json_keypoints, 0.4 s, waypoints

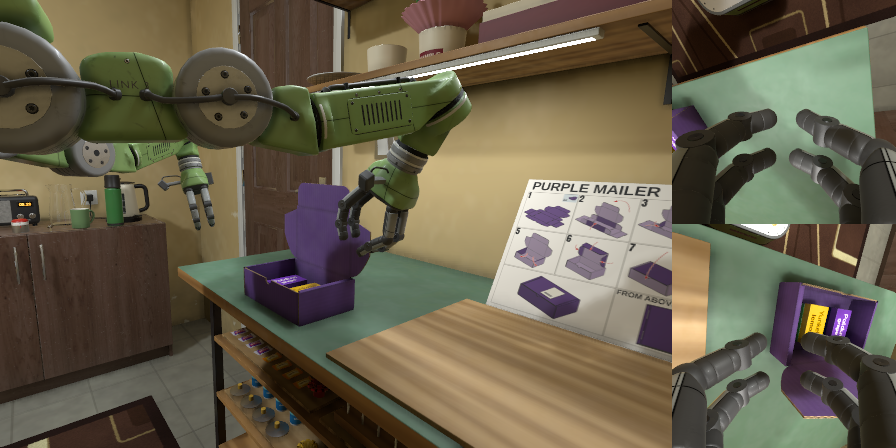R 559 -185 1006, -12 49 -86, -18 84 51, 27, tips 19 -21 146, 18 22 146, -18 22 146, -18 -21 146. L 491 356 971, 8 -32 -94, 33 90 -28, 14, tips 19 17 145, 18 -14 144, -18 -14 144, -18 13 144. Base. Camera 115 -653 1136, 63 76 -16, 77 -64 1
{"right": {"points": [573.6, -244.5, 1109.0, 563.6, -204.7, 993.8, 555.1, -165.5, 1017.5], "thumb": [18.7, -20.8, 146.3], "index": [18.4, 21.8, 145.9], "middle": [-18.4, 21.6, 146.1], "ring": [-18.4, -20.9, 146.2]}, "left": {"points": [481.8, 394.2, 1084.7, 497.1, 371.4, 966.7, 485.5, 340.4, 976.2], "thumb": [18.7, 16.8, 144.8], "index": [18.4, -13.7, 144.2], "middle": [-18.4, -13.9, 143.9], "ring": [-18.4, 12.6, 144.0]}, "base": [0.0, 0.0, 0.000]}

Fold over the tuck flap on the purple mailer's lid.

{"right": {"points": [598.0, -239.7, 1124.4, 570.8, -186.4, 1017.6, 585.3, -148.7, 1043.6], "thumb": [18.7, -22.0, 146.6], "index": [18.4, 21.8, 146.9], "middle": [-18.4, 22.1, 146.5], "ring": [-18.4, -21.6, 146.6]}, "left": {"points": [514.5, 356.2, 1095.9, 542.3, 320.3, 982.3, 512.6, 286.0, 995.8], "thumb": [18.7, 21.7, 146.2], "index": [18.4, -22.0, 146.5], "middle": [-18.4, -22.3, 146.2], "ring": [-18.4, 21.6, 147.0]}, "base": [-0.1, 0.0, 0.000]}
